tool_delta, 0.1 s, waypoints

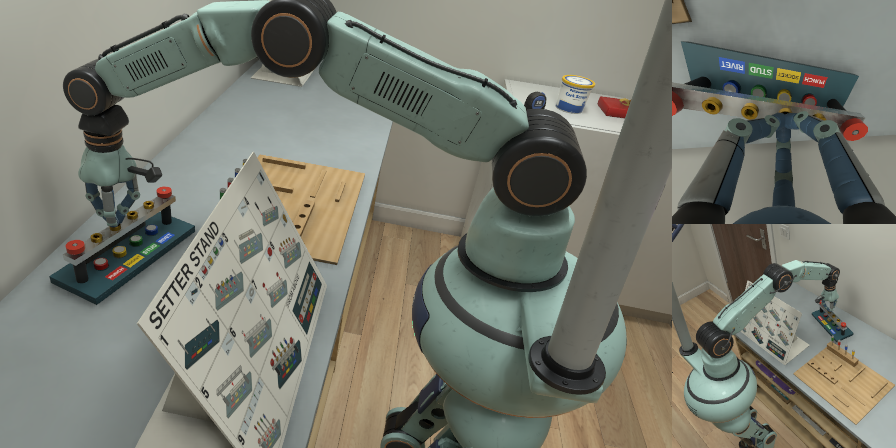R -349 588 835, -1 100 0, -72 -1 -70, 0, tips 0 -5 145, 4 4 145, -6 3 145. Base. Camera 688, 6 56 83, 99 -10 0

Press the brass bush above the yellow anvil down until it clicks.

R500501508501502501559t500535472i460475453m541477454 B501500500
